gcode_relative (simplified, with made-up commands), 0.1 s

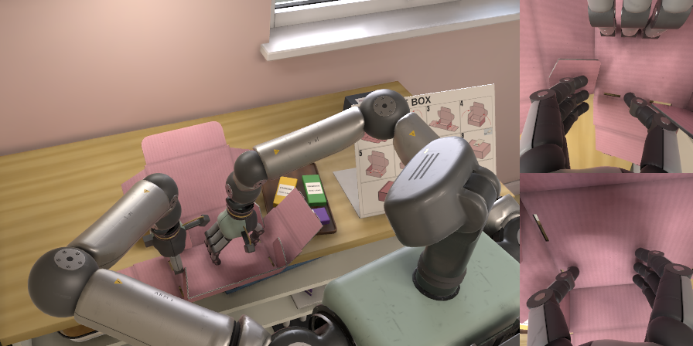R 541 81 882, 15 2 -99, 10 99 4, 83, tips 0 -51 145, 23 50 146, 0 49 147, -23 49 147. L 574 225 900, 27 -15 -95, -95 12 -29, 52, tips 0 36 145, 23 -35 147, 0 -34 146, -23 -34 146. Base. Camera -246 496 1920, 64 -39 -67, -49 -87 3

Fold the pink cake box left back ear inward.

T1 G91 G1 X0.0 Y0.0 Z0.0 A0.0 B0.0 C0.0 S85.6
T2 G91 G1 X-1.7 Y13.5 Z3.7 A-0.4 B1.0 C-0.4 S74.3
T2 M100 (index) 0.0 -5.5 0.0
T2 M100 (middle) 0.0 -4.2 0.0
T2 M100 (ring) 0.0 -3.3 0.0
